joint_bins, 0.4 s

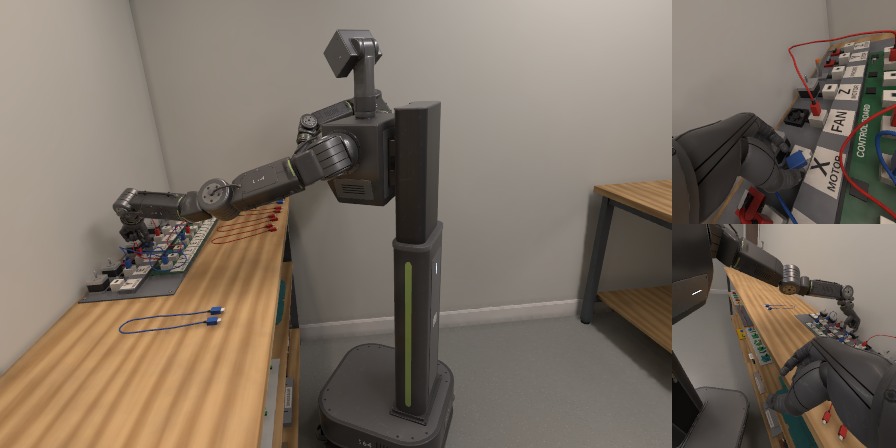R joints -55 118 54 126 142 -51 -24, 332 -121 196, -45 14 -88, 29 96 0, 17, tips 12 19 105, 13 60 105, 5 36 63, -8 33 56, -18 32 50. L joints 65 28 -32 31 69 -61 -18, 709 321 50, -5 -31 -95, -99 15 0, 15, tips 12 -20 104, 13 -59 105, 5 -36 62, -8 -34 56, -18 -33 50. Torso joints 685. Base. Camera -399 1102 526, 43 -83 -36, -90 -44 -6

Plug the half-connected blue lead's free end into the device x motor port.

128 128 128 128 128 128 128 52 128 128 128 128 128 128 128 128 128 128 128 128 128 128 128 125 128 128 129 128 130 128 48 128 128 128 128 128 128 128 128 128 128 128 128 128 128 128 128 128 128 128
